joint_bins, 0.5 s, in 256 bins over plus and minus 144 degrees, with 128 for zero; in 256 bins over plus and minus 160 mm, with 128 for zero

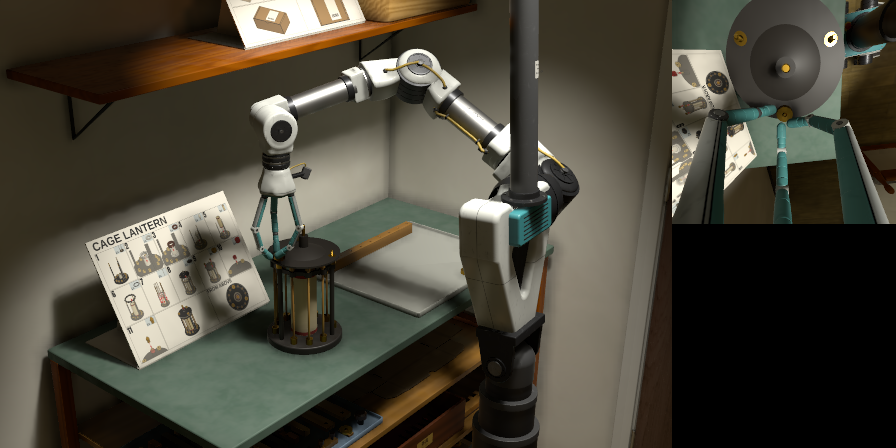R joints 129 1 -118 76 -49 76 102, 508 153 236, 0 1 -100, -75 66 0, 23, tips 0 -20 199, -4 14 193, -18 5 199. Torso joints 299. Base. Camera -776 1592 1108, 57 -73 -38, -79 -61 0

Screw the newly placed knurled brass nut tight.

128 128 128 128 128 128 128 49 128 128 128 129 124 128 130 129 128 128 128 128 128
